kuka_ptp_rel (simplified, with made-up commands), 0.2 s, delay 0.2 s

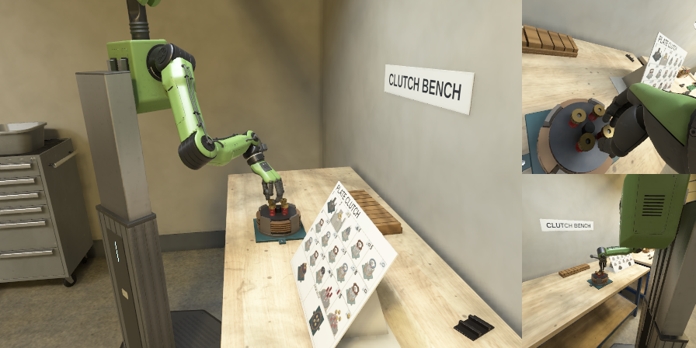R joints -28 39 121 -100 110, 254 -409 131, 1 2 -100, -4 -100 -2, 26, tips 15 26 124, 24 67 125, 6 67 125, -10 40 65. Torso joints 931. Base. Camera -658 -1279 646, 67 67 -32, 70 -71 -5

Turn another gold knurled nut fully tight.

PTP_REL {A1 -0.99, A2 0.28, A3 0.88, A4 3.50, A5 -4.02}
